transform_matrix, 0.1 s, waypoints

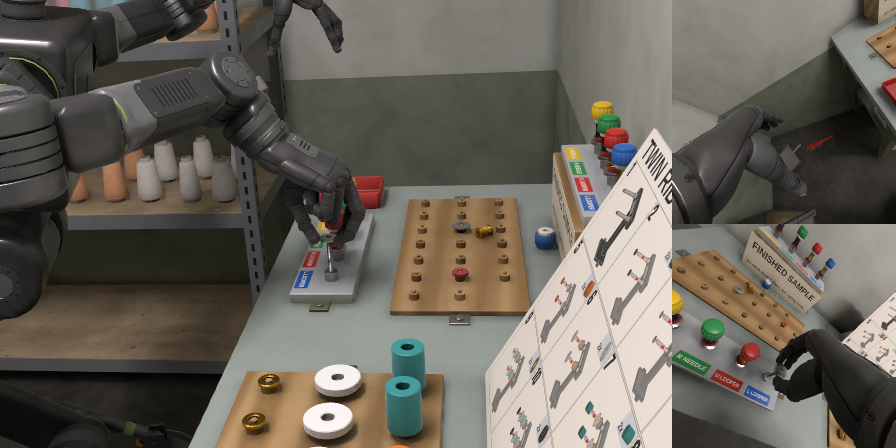R 437 -316 77, 3 -1 -100, 96 -26 3, 18, tips 15 31 124, 23 64 125, 6 64 125, -10 43 56, -22 42 51. L 468 252 196, 0 0 -100, -100 0 0, 96, tips 15 12 123, 21 -106 124, 4 -106 125, -13 -107 122, -28 -104 102. Base. Camera 363 -1309 508, 8 92 -39, 99 -12 -7
right matrix: 0.262 0.964 0.031 0.437 0.965 -0.262 -0.011 -0.316 -0.003 0.033 -0.999 0.077; gripper: 0.018; thumb: 0.015 0.031 0.124; index: 0.023 0.064 0.125; middle: 0.006 0.064 0.125; ring: -0.010 0.043 0.056; little: -0.022 0.042 0.051
left matrix: 0.001 -1.000 -0.003 0.468 -1.000 -0.001 -0.001 0.252 0.001 0.003 -1.000 0.196; gripper: 0.096; thumb: 0.015 0.012 0.123; index: 0.021 -0.106 0.124; middle: 0.004 -0.106 0.125; ring: -0.013 -0.107 0.122; little: -0.028 -0.104 0.102
base: 0.000 0.000 0.000

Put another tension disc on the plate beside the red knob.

right matrix: 0.264 0.964 0.037 0.437 0.964 -0.264 -0.006 -0.316 0.004 0.038 -0.999 0.072; gripper: 0.004; thumb: 0.016 0.043 0.121; index: 0.022 0.057 0.123; middle: 0.006 0.058 0.123; ring: -0.011 0.043 0.056; little: -0.021 0.041 0.052
left matrix: 0.001 -1.000 -0.002 0.468 -1.000 -0.001 -0.001 0.253 0.001 0.002 -1.000 0.196
